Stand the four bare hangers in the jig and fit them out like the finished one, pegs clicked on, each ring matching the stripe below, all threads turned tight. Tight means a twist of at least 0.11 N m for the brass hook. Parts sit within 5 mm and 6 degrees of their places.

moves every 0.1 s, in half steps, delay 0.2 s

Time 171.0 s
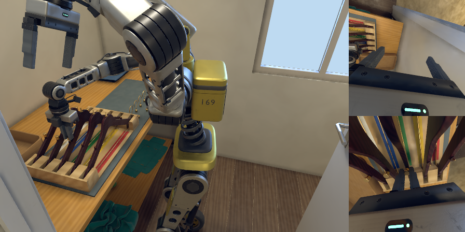C533 R391661449500600500596500471013e433605508 L429555381478592467478463410110e491531353

hold
hold
R499514502
R499516502
R502510501
R500504503
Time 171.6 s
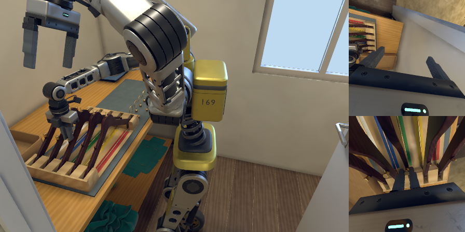C533 R391662449500600500596500471013e433605508 L429555381478592467478463410110e491531353

R499504502
R499504502500500500510
hold
hold
hold
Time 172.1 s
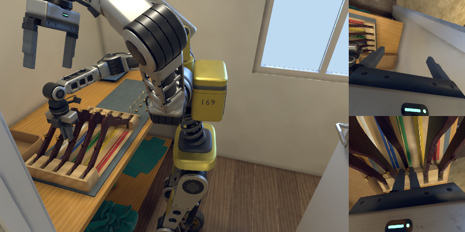C533 R391662449500600500596500471023e433606508 L429555381478592468478463410110e491531353

R500496500
R500482500
R500470500
R500476500
R500488500
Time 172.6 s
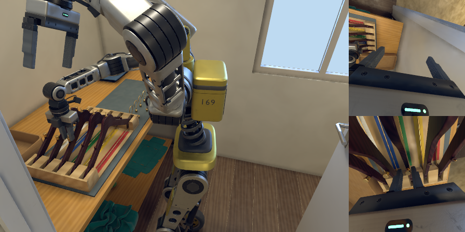C533 R391659449500600500596500471023e433604508 L429555381478592467478463410110e491531353

hold
hold
R500500500500500500477
hold
hold
